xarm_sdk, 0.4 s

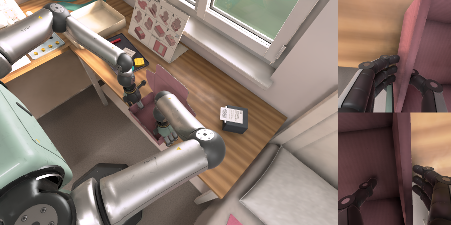R 485 -105 802, 4 -4 -100, -6 -100 4, 70, tips 0 -45 145, 23 43 147, 0 44 147, -23 43 147. L 487 121 816, 6 -5 -100, 4 -100 6, 3, tips 0 20 144, 23 1 143, 0 -1 143, -23 -3 143. Base. Camera 227 -364 1696, 36 33 -87, 72 -69 3
right.set_servo_cartesian([484.7, -105.4, 802.2, 177.6, -2.3, -3.6])
right.set_gripper_position(474)
right.move_thumb(0.0, -44.6, 145.2)
right.move_index(23.0, 43.1, 146.9)
right.move_middle(0.0, 43.5, 146.6)
right.move_ring(-23.0, 43.4, 146.6)
left.set_servo_cartesian([487.4, 121.2, 816.1, 176.7, -3.2, 2.7])
left.set_gripper_position(23)
left.move_thumb(0.0, 20.3, 143.5)
left.move_index(23.0, 0.8, 142.6)
left.move_middle(0.0, -0.8, 143.3)
left.move_ring(-23.0, -2.5, 143.3)
base.move(0.0, 0.0, 0.0)

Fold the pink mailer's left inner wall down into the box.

right.set_servo_cartesian([483.7, -108.0, 786.8, 174.4, -2.2, -3.9])
right.set_gripper_position(520)
right.move_thumb(0.0, -51.6, 146.2)
right.move_index(23.0, 42.9, 147.0)
right.move_middle(0.0, 43.8, 146.6)
right.move_ring(-23.0, 43.7, 146.6)
left.set_servo_cartesian([488.2, 121.9, 812.5, 181.2, -3.4, 2.6])
left.set_gripper_position(0)
left.move_thumb(0.0, -3.4, 133.1)
left.move_index(23.0, 11.9, 136.4)
left.move_middle(0.0, 12.1, 135.4)
left.move_ring(-23.0, 11.0, 136.2)
base.move(0.0, -0.2, 0.0)
